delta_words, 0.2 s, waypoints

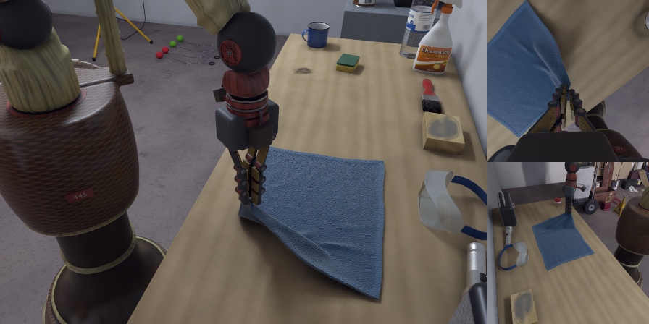R 6 473 513, 1 100 -1, -83 0 -56, 5. Camera 598, 0 62 79, 100 1 0

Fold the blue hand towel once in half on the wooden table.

R right 10 up 22 away 49 tipleft 1 open 1
